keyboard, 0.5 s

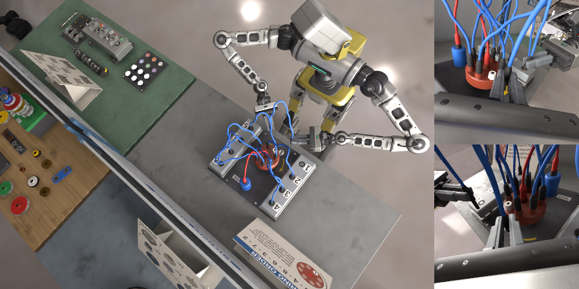R 45 1380 602, 18 40 -90, -98 1 -19, 11. L 149 1362 525, -98 19 9, 10 0 100, 10. Base. Camera 1539, -15 92 35, 99 16 0

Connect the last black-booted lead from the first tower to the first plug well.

R> d47 r13 s69 e26 l1 x11 L> d28 f18 s55 j1 x10
